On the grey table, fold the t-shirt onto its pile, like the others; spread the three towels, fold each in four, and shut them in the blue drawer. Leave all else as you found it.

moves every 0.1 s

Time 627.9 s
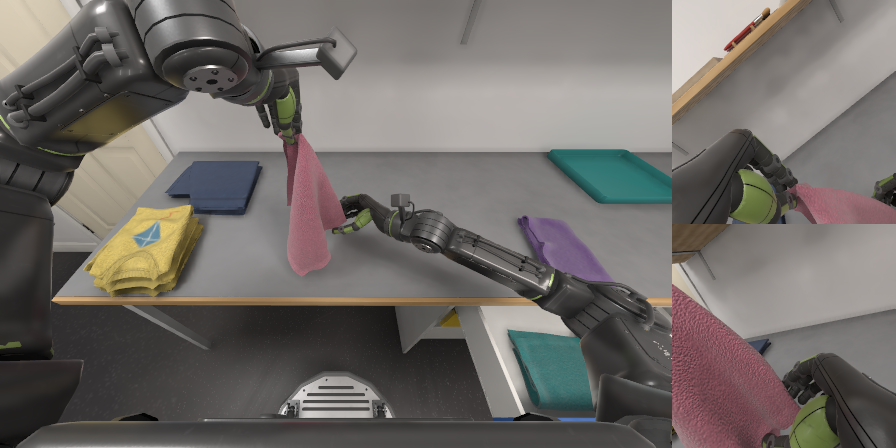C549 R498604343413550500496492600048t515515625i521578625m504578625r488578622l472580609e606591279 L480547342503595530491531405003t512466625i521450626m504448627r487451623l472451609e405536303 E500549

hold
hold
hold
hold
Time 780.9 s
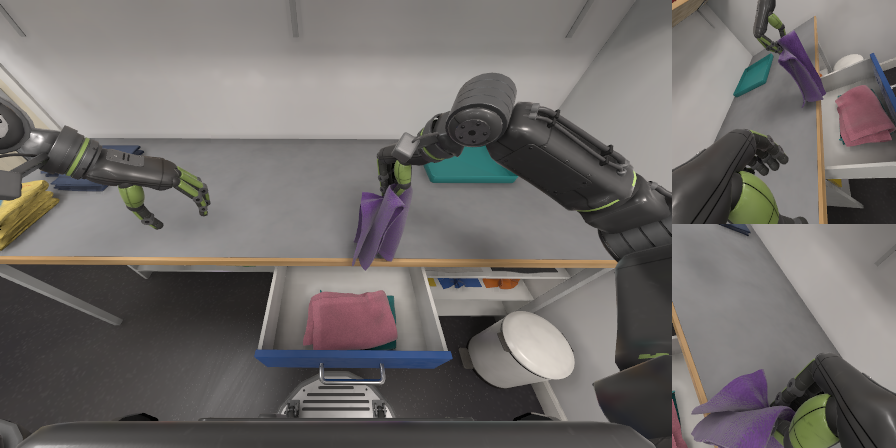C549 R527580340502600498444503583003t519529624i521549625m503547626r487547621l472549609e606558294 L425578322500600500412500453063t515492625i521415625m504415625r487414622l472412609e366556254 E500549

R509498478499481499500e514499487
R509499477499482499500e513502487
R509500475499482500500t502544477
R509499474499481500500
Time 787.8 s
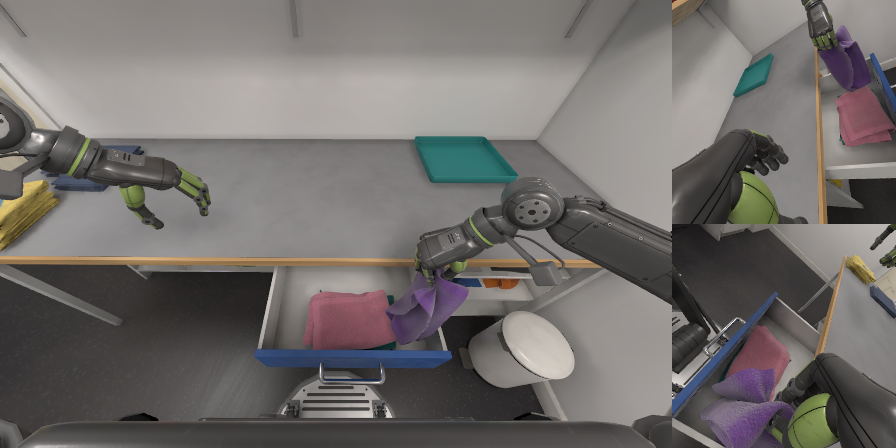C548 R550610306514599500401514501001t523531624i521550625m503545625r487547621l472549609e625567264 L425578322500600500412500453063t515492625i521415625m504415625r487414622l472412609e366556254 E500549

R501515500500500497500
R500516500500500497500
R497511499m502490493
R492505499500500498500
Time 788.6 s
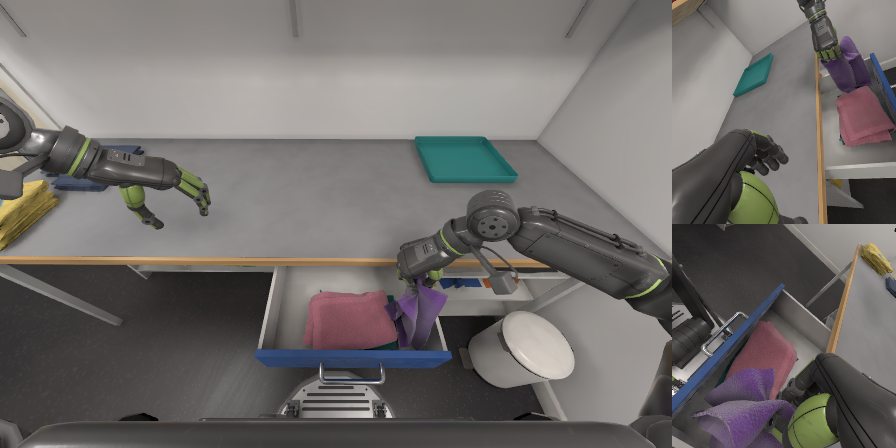C548 R541617306520598500402520500001t524531624i521550625m504545625r487547621l472549609e620573272 L425578322500600500412500453063t515492625i521415625m504415625r487414622l472412609e366556254 E500549

R480502499
R482502499500500499500
R484503499500500499500
R485504499
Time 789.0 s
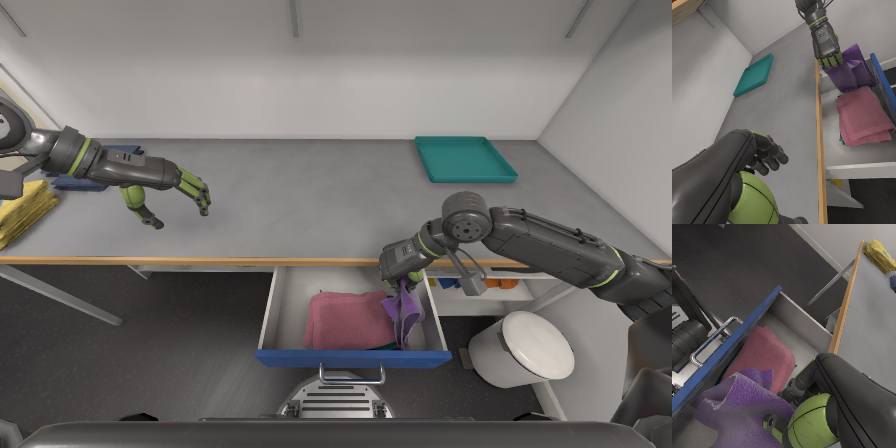C548 R533619306522598500402522500001t524531624i521550625m504545625r487547621l472549609e614576280 L425578322500600500412500453063t515492625i521415625m504415625r487414622l472412609e366556254 E500549

R486505499500500499500
R487505499500500498500
R489504499
R490504499
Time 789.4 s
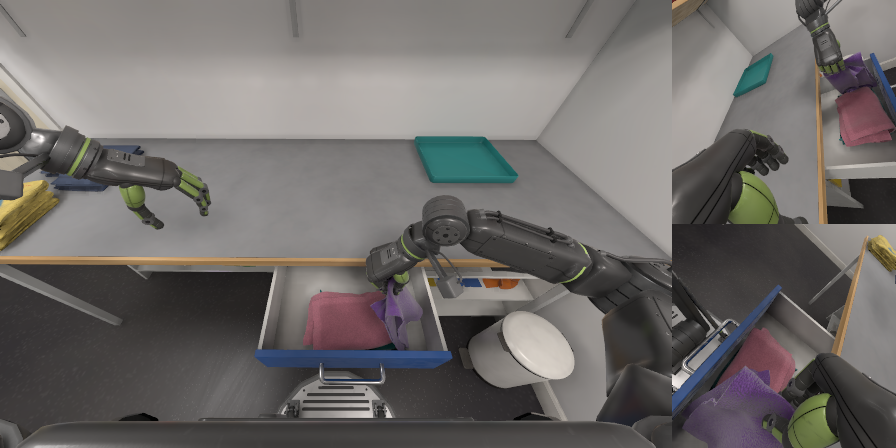C548 R527621306524597500403524500001t524531624i521550625m504545625r487547621l472549609e609578284 L425578322500600500412500453063t515492625i521415625m504415625r487414622l472412609e366556254 E500549

R494502499
hold
hold
hold
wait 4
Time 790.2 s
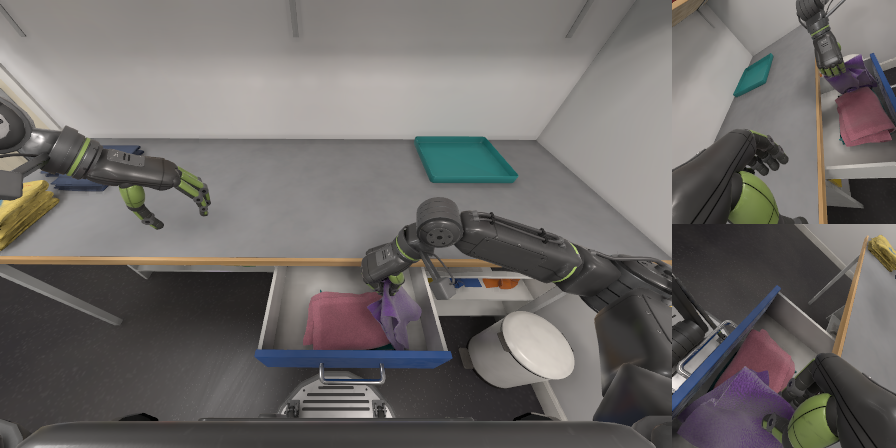C548 R526622306524597500403524500001t524531624i521550625m504545625r487547621l472549609e608579285 L425578322500600500412500453063t515492625i521415625m504415625r487414622l472412609e366556254 E500549

R496501499500500499500
R491503499
R489504499500500499500
R489505499500500499500
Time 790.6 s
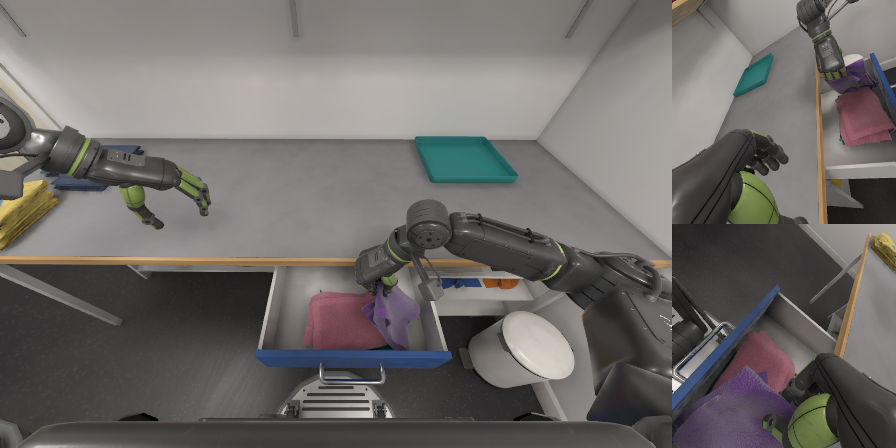C548 R522624306525597500403525500001t524531624i521550625m504545624r487547621l472549609e605581288 L425578322500600500412500453063t515492625i521415625m504415625r487414622l472412609e366556254 E500549

R488506499500500499500
R487507499500500498500
R487507499
R487508499500500499500
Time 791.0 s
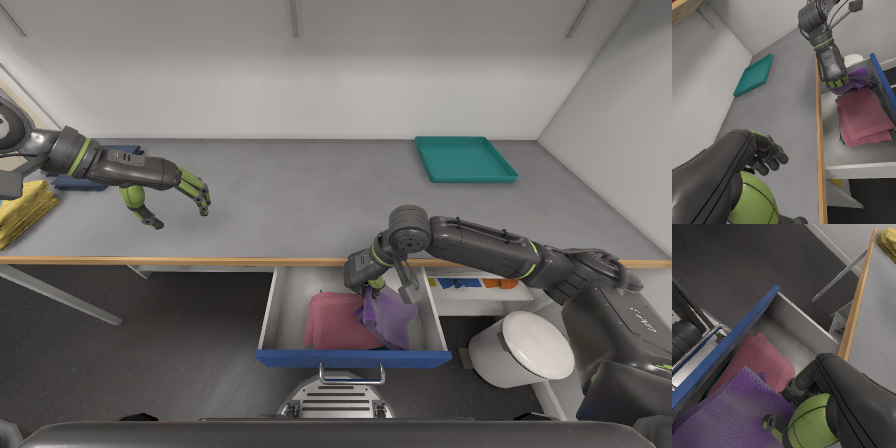C548 R516627306527596500404527500001t524531624i521549625m504545624r487547621l472549609e599584291 L425578322500600500412500453063t515492625i521415625m504415625r487414622l472412609e366556254 E500549

R486510499
R486510499500500499500
R486511499
R486512499
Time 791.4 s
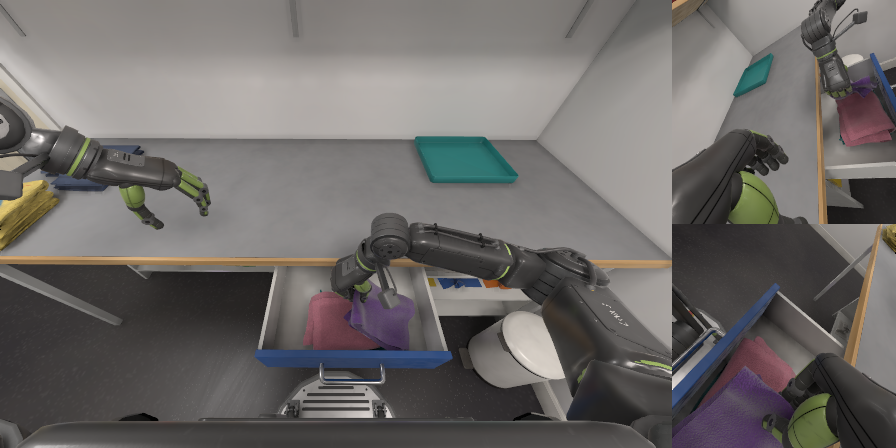C548 R509633306528596500404528500001t524531624i521549625m504545624r487547621l472549609e593587294 L425578322500600500412500453063t515492625i521415625m504415625r487414622l472412609e366556254 E500549

R486513499
R487514499501500499500
R487514499
R487514499
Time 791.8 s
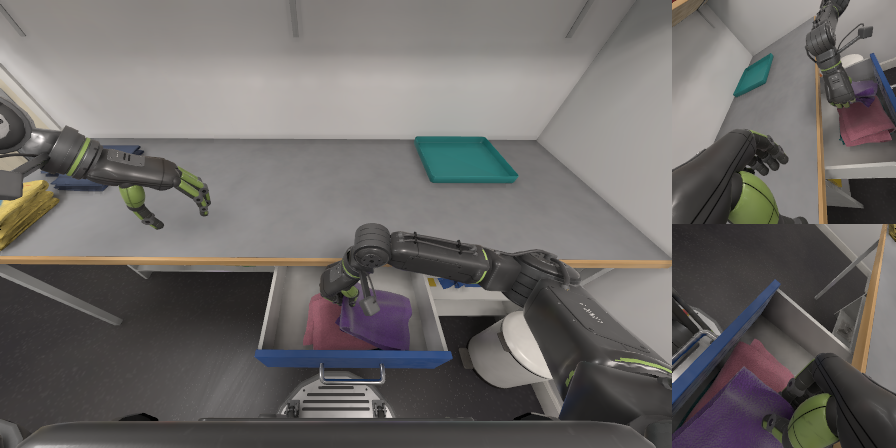C548 R503639306529596500404529501001t523531624i521549625m504545624r487547621l472549609e586591296 L425578322500600500412500453063t515492625i521415625m504415625r487414622l472412609e366556254 E500549

R488514499500500500500
R488514499
R488514499500500499500
R489514499
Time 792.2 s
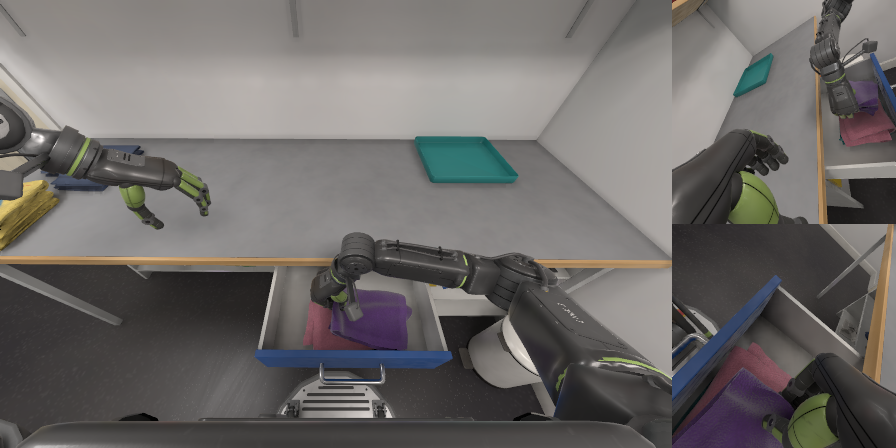C548 R498646306530595500405530501001t523531624i521549625m504545624r487547621l472549609e581595296 L425578322500600500412500453063t515492625i521415625m504415625r487414622l472412609e366556254 E500549

R491514500
R492513499
R494512499500500499500
R494511499
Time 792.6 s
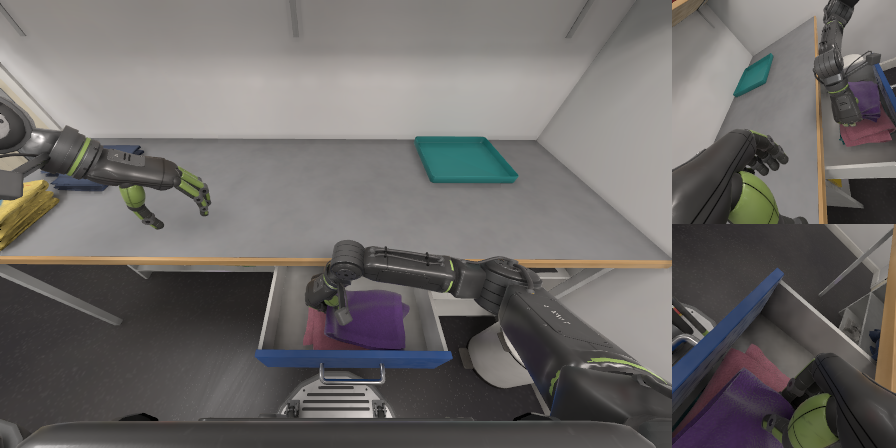C548 R494652306531595500405531500001t523531624i521549625m504545624r487547621l472549609e576598296 L425578322500600500412500453063t515492625i521415625m504415625r487414622l472412609e366556254 E500549

R495510499
R496509499
R497508499
R497507500
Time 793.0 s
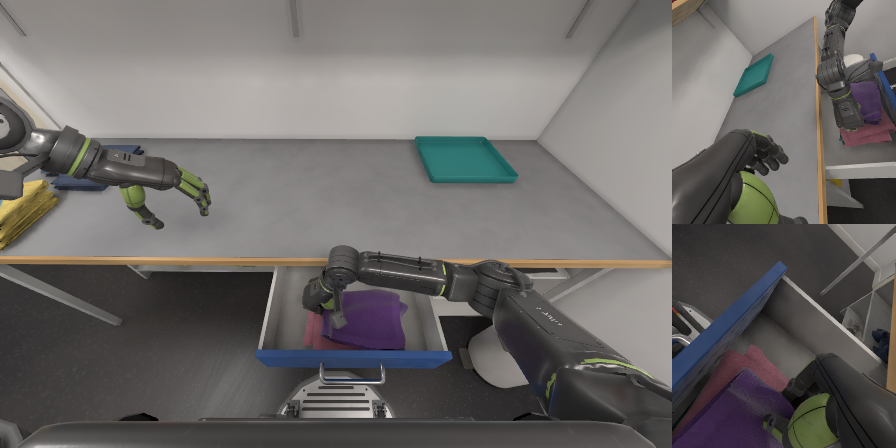C548 R492657306531595500405531500001t523531624i521549625m504545624r487547621l472549609e574600295 L425578322500600500412500453063t515492625i521415625m504415625r487414622l472412609e366556254 E500549

R498506500
R499506499
hold
R500500499
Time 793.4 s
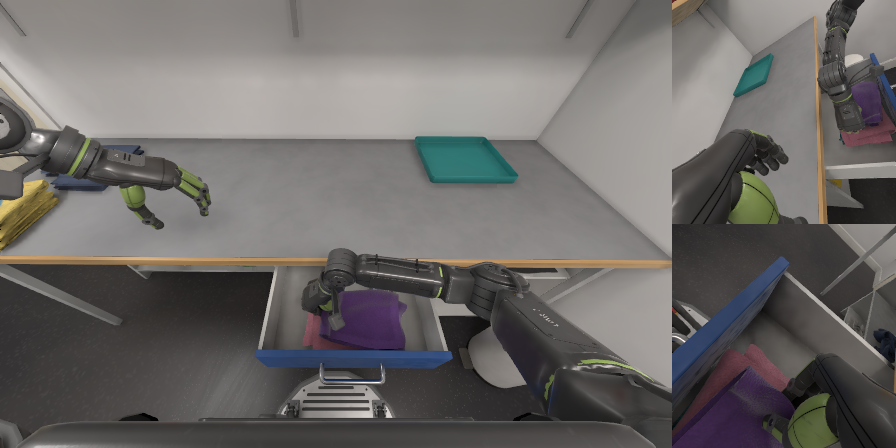C548 R491659306531595500405531500001t523531624i521549625m504545624r487547621l472549609e573601295 L425578322500600500412500453063t515492625i521415625m504415625r487414622l472412609e366556254 E500549

hold
hold
hold
hold
hold
R500500500
hold
hold
R501499499
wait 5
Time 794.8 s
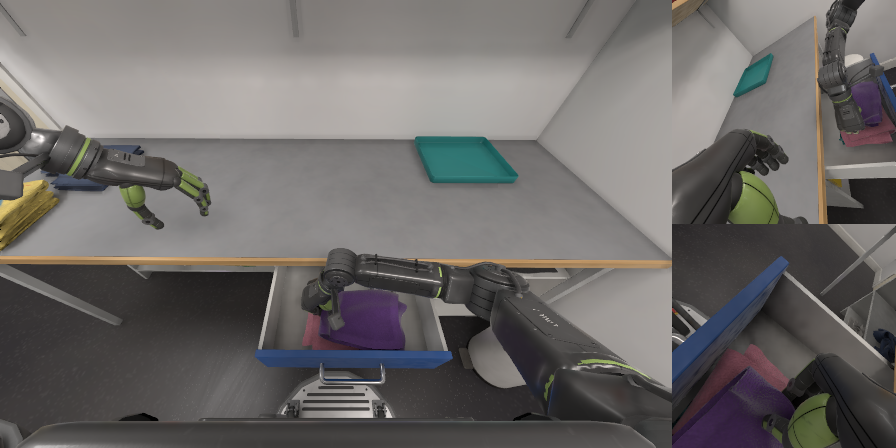C548 R491659307531595500405531500001t523531624i521549625m504545624r487547621l472549609e573601295 L425578322500600500412500453063t515492625i521415625m504415625r487414622l472412609e366556254 E500549

R498500499
R496500499
R495501499
R496501500
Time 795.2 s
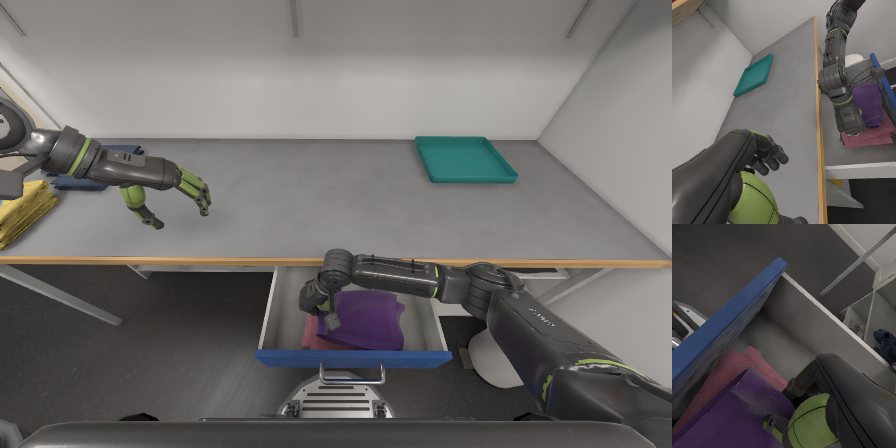C548 R490660307531595500405531500001t523531624i521549625m504545625r487547621l472549609e571601295 L425578322500600500412500453063t515492625i521415625m504415625r487414622l472412609e366556254 E500549

R496501499
R495500499
hold
hold
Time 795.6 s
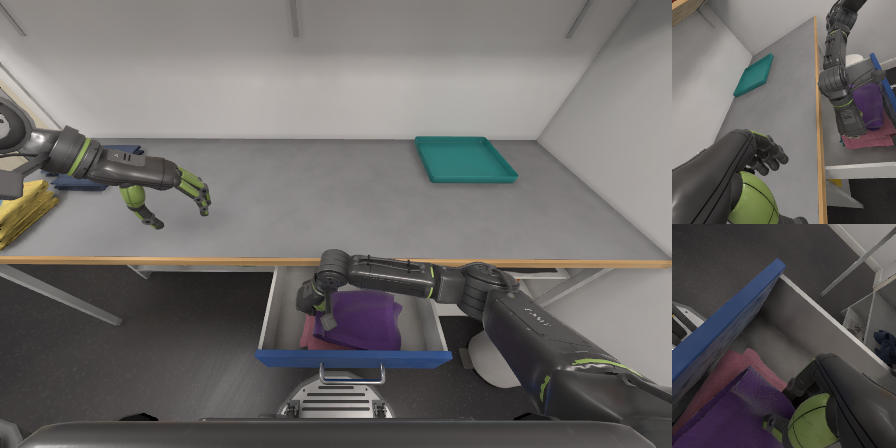C548 R488660307531595500405531500001t523531624i521549625m504545625r487547621l472549609e569601295 L425578322500600500412500453063t515492625i521415625m504415625r487414622l472412609e366556254 E500549

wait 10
Rt497535484i497481491m501497497r499505501l498505501
Rt494510496i500506500m499518502r499520503l496519503
Rt492484501i500531502m499533502r499534501l498531502
Rt492476501i500530500m499536501r501531500l500530499
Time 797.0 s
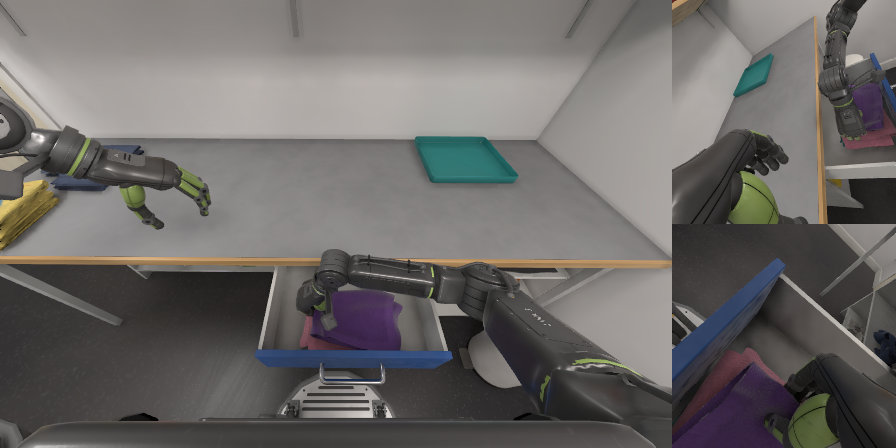C548 R488660307531595500405531500014t520532623i522560627m504561626r486566624l469567612e569601295 L425578322500600500412500453063t515492625i521415625m504415625r487414622l472412609e366556254 E500549

Rt494471501i498525498m500524499r502518498l503520497
Rt497484499i499513497m501512498r501509498l503510497
Rt499496500i499506499m500503499l502505499
Rt500502500
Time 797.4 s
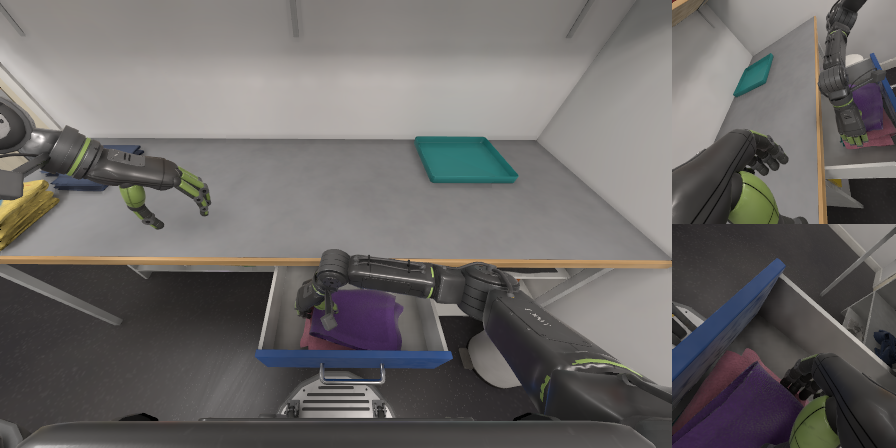C548 R488660307531595500405531500065t514505624i521586625m504586625r487585622l472587609e569601295 L425578322500600500412500453063t515492625i521415625m504415625r487414622l472412609e366556254 E500549

hold
Rt501502500
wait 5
R500499499
hold
hold
hold
hold
